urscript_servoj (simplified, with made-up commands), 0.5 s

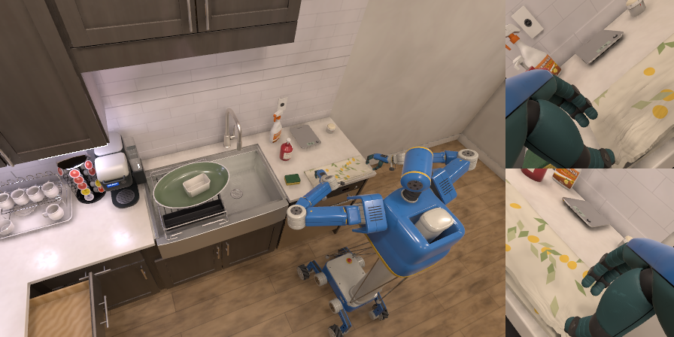R joints 36 97 -54 139 38 -34 68, 464 -231 995, 15 17 -97, 94 29 19, 41, tips 15 19 124, 21 75 125, 4 75 125. L joints 35 75 -48 141 29 -65 76, 476 164 994, 18 -14 -97, -97 12 -20, 41, tips 15 -19 124, 21 -75 125, 4 -75 126. Torso joints 655. Base. Camera -391 1103 2475, 57 -30 -77, -39 -92 7
right: servoj([0.6263, 1.6876, -0.9499, 2.4192, 0.6573, -0.5886, 1.1839])
right: rq_move(145)
right: set_thumb([0.015, 0.019, 0.124])
right: set_index([0.021, 0.075, 0.125])
right: set_middle([0.004, 0.075, 0.125])
left: servoj([0.6137, 1.3030, -0.8379, 2.4644, 0.5031, -1.1295, 1.3315])
left: rq_move(145)
left: set_thumb([0.015, -0.019, 0.124])
left: set_index([0.021, -0.075, 0.125])
left: set_middle([0.004, -0.075, 0.126])
set_torso([0.655])
set_base([0.000, 0.000, 0.0000])

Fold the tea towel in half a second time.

right: servoj([0.8949, 1.4389, -1.0395, 2.3761, 0.9341, -0.8218, 0.8517])
right: rq_move(143)
right: set_thumb([0.015, 0.018, 0.124])
right: set_index([0.021, 0.076, 0.125])
left: servoj([0.7735, 1.4051, -0.9126, 2.2295, 0.9455, -0.7664, 0.7606])
left: rq_move(143)
left: set_thumb([0.015, -0.018, 0.124])
left: set_middle([0.004, -0.075, 0.125])
set_base([0.000, 0.000, -0.0001])
